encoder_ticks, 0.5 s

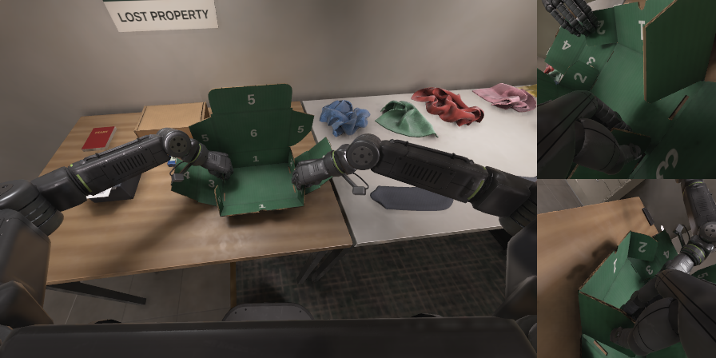R joints 66 55 -82 112 95 -44 -55, 457 -103 70, 25 12 -96, -12 99 9, 1, tips 13 30 105, 18 44 105, 3 42 106, -11 41 102, -24 43 92. L joints 64 47 -79 93 94 -51 -58, 528 140 28, 21 3 -98, 0 100 3, 0, tips 13 -34 104, 17 -45 105, 3 -42 105, -11 -40 102, -22 -40 91. Torso joints 692. Base. Head -1 53. Camera 126 -2 553, 60 -1 -80, -2 -100 0
2794,2674,1118,3324,3127,1545,1426,1,13,30,105,18,44,105,3,42,106,-11,41,102,-24,43,92,2774,2585,1147,3103,3114,1470,1383,0,13,-34,104,17,-45,105,3,-42,105,-11,-40,102,-22,-40,91,692,0,0,2048,2038,2654

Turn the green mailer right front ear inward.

2816,2632,1107,3268,3153,1503,1432,0,16,55,94,17,34,100,4,34,101,-10,35,100,-24,41,92,2770,2583,1147,3096,3116,1471,1380,0,17,-63,88,16,-27,96,4,-33,100,-10,-36,100,-23,-39,91,692,0,0,2048,2037,2654
